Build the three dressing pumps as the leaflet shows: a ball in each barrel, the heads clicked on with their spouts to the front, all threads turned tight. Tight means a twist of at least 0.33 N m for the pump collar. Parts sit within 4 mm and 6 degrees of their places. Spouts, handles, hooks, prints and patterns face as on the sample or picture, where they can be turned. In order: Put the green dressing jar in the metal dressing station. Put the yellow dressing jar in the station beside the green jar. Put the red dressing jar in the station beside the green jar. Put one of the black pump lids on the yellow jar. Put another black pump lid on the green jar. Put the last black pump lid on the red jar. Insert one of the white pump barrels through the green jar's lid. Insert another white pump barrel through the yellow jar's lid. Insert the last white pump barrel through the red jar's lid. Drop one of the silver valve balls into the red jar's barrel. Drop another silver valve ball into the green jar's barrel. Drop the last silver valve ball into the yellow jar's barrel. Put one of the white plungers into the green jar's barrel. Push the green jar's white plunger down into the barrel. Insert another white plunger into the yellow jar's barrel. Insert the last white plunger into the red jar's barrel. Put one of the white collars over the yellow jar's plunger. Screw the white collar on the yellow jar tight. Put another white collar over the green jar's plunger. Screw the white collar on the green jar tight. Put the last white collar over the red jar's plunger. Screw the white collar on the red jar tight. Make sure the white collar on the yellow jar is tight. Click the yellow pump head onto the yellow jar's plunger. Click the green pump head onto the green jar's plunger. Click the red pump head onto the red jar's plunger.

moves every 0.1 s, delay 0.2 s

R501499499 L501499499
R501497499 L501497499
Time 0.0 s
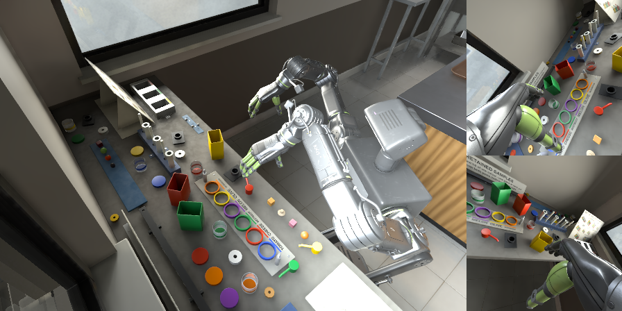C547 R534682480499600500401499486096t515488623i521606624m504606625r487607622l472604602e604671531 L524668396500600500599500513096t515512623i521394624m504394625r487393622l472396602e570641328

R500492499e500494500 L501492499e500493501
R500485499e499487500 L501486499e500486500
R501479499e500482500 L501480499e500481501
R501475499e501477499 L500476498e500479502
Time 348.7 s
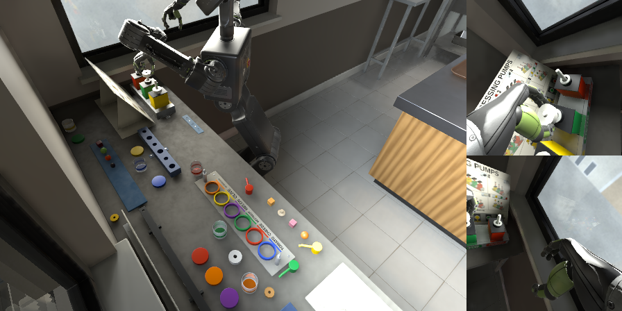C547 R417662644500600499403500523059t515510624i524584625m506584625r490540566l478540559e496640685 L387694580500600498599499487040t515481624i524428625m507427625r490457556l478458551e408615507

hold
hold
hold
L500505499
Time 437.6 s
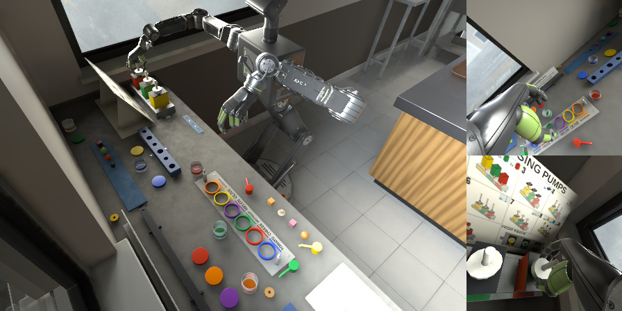C547 R369705603499600500402499481038t515522624i524575625m505575625r491540561l479540555e453657656 L500654429499600499585501553059t515490624i524416626m507416625r490460566l479461559e591637432

R502500499501549501500t504533488i497482496m500482494l500501498
R502500499500550500500t504532489r499501498l500501498
R502499499500543500500
R502499500501532500500e483492474
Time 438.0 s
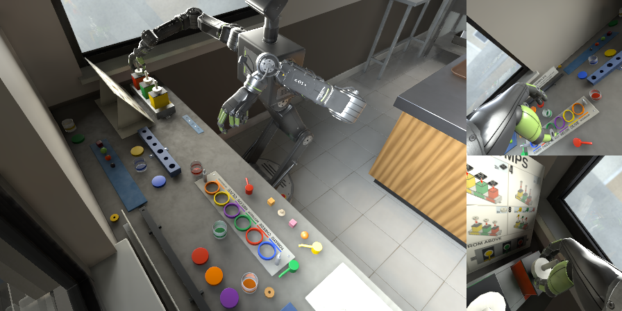C547 R369705602499600500411499546039t515522624i524575625m506576625r491540558l479541552e446653648 L501654429499600499585501553059t515490624i524416626m507416625r490460566l479461559e591637432

R502499500501518500500i498482496r500501499
R502499501500507500500
hold
Rt503533489r500502499
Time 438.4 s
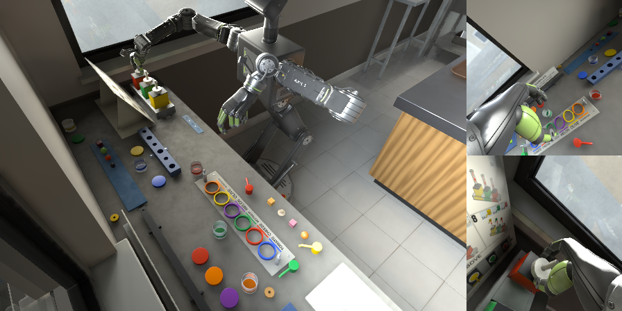C547 R369705602499600501436499577039t516522624i524576625m506576625r490541557l478541551e439650638 L500654429499600499585501553059t515490624i524416626m507416625r490460566l479461559e591637432

hold
hold
hold
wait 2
R502500501500522501500
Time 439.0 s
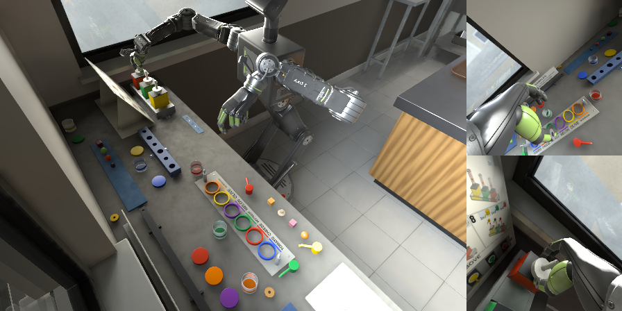C547 R369705602499600501437499577039t516522624i524576625m506576625r490543556l478541551e439650638 L500654429499600499585501553059t515490624i524416626m507416625r490460566l479461559e591637432

R503499501500541501500e482495465
R502500500501530500500
R502500500501511500500
hold
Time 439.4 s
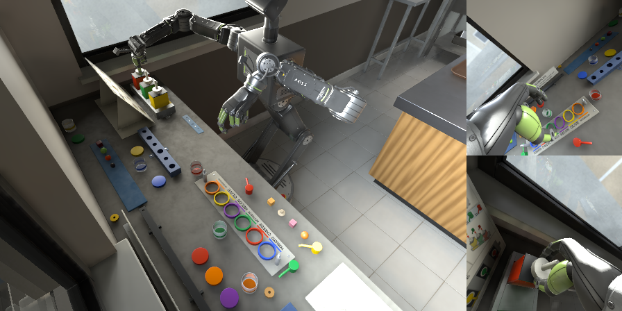C547 R370705602499600501468499595039t515522624i524575625m507576625r490543556l478541551e435649631 L500654429499600499585501553059t515490624i524416626m507416625r490460566l479461559e591637432

hold
hold
hold
hold
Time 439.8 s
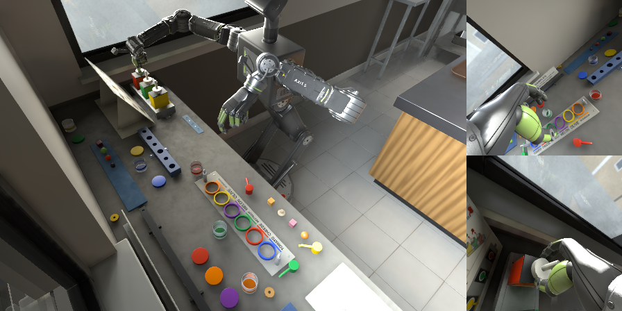C547 R370705602499600501471499596039t514522624i524575625m507576625r490543556l478541551e434648628 L501654429499600499585501553059t515490624i524416626m507416625r490460566l479461559e591637432

Rt506533488
hold
hold
R502500502500515500500t507535488i498482496m499481494
R503500501500527500500t507536487i498481496
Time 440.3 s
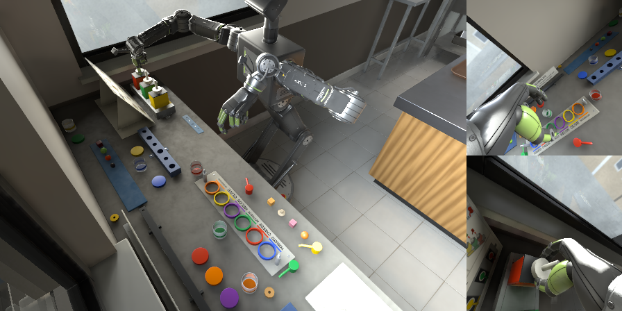C547 R370705602499600501471499596039t514521624i524575625m507576625r490543556l478541551e434648628 L500654429499600499585501553059t515490624i524416626m507416625r490460566l479461559e591637432

R502500501501520500500
R502500501
R503500502500502500500t511535488i496483496
R503500502
